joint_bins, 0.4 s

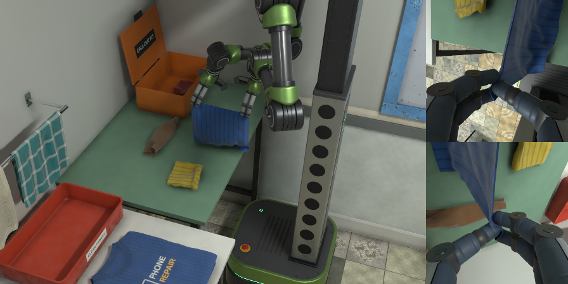R joints -55 3 103 -27 -105 -40, 393 136 213, 33 42 -84, -15 91 39, 0, tips 0 -4 142, 12 4 144, -12 4 145. L joints -61 -40 138 0 -81 149, 182 137 213, 14 42 -90, 7 -91 -42, 0, tips 0 3 141, 12 -6 144, -12 -5 144. Torso joints 799. Base. Camera -290 1824 1401, 27 -75 -60, -94 -34 1

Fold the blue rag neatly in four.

125 141 105 136 130 134 0 128 128 128 128 128 128 128 128 128 157 117 123 140 143 99 1 128 128 128 128 128 128 128 128 128 128 128 128 128
